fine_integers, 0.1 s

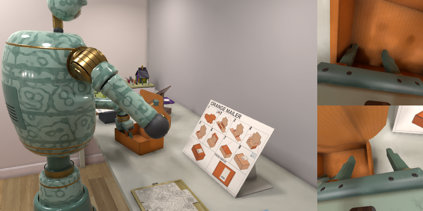R 433 -149 914, 62 2 -79, 3 -100 0, 78. L 395 33 816, 17 -1 -99, -4 -100 0, 60. Base. Camera -445 -1137 1456, 64 71 -30, 75 -67 3
43301,-14931,91434,-29622,-411,-10208,7845,39502,3269,81620,31231,-683,2714,6012,0,0,0

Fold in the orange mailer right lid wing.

43808,-18265,91820,-28998,-4233,-9495,7845,39423,3284,80790,31210,-670,2656,6022,-2,2,0
